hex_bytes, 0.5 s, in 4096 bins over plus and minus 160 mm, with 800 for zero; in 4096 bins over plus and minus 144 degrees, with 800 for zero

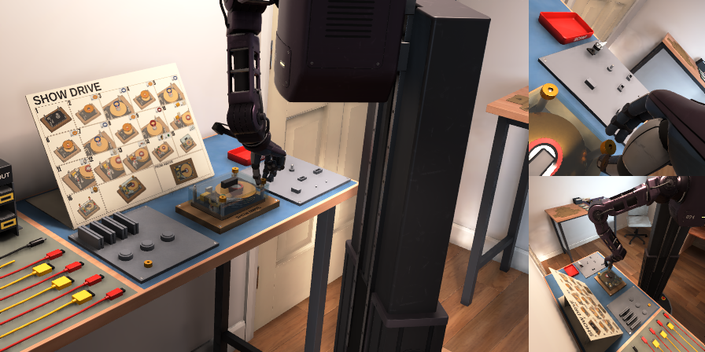R 35 679 1480, 0 100 1, 59 -1 81, 21, tips 13 22 104, 20 56 106, 5 56 105, -8 34 56, -18 33 50. Base. Camera 754, 2 41 91, 100 -6 0

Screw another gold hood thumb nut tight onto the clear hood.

8087FC805800800800DD38018308017FE7AA7F48007CC800800800800800800800800800800
